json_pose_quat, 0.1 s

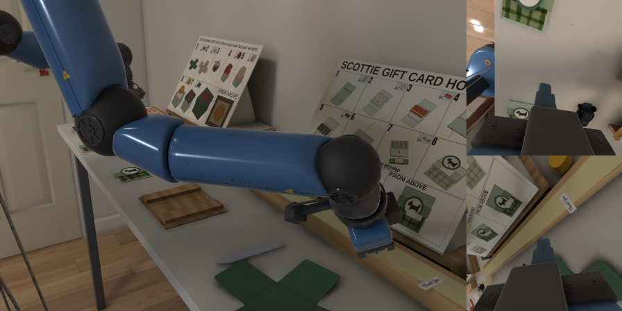R 221 -688 95, 62 -16 -77, -75 -42 -52, 0. L 621 43 72, 0 0 -100, 83 -56 0, 0. Base. Camera -389 -702 452, 87 35 -35, 37 -93 -1
{"right": {"position": [0.221, -0.688, 0.095], "rotation": [0.116, -0.778, 0.527, -0.321], "gripper": 0.000}, "left": {"position": [0.621, 0.043, 0.072], "rotation": [0.002, 0.882, 0.471, -0.001], "gripper": 0.000}, "base": [0.000, 0.000, 0.000]}

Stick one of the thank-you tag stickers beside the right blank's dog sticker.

{"right": {"position": [0.239, -0.652, 0.097], "rotation": [0.091, -0.870, 0.395, -0.281]}, "left": {"position": [0.635, 0.054, 0.076], "rotation": [0.002, 0.830, 0.557, -0.001]}}
